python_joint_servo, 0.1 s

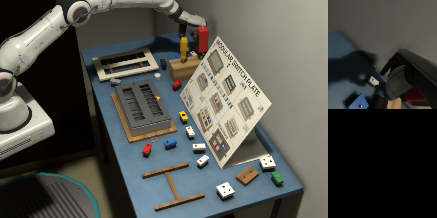R joints -2 60 49 -42 44 18, 922 -30 76, 0 -21 -98, 98 -21 4, 21, tips 21 37 177, 22 96 178, 9 62 105, -14 57 94, -30 55 85. Torso joints 496. Base. Camera -160 -1231 1155, 45 59 -67, 79 -61 -1
arm.servo_j([-0.041, 1.046, 0.859, -0.740, 0.769, 0.322])
arm.gripper.move(0.021)
arm.move_thumb(0.021, 0.037, 0.177)
arm.move_index(0.022, 0.096, 0.178)
arm.move_middle(0.009, 0.062, 0.105)
arm.move_ring(-0.014, 0.057, 0.094)
arm.move_little(-0.030, 0.055, 0.085)
torso.move(0.496)
base.move(0.000, 0.000, 0.000)

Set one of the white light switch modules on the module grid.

arm.servo_j([-0.042, 1.054, 0.867, -0.749, 0.748, 0.345])
arm.move_thumb(0.021, 0.036, 0.177)
arm.move_index(0.021, 0.096, 0.178)
arm.move_little(-0.029, 0.055, 0.085)
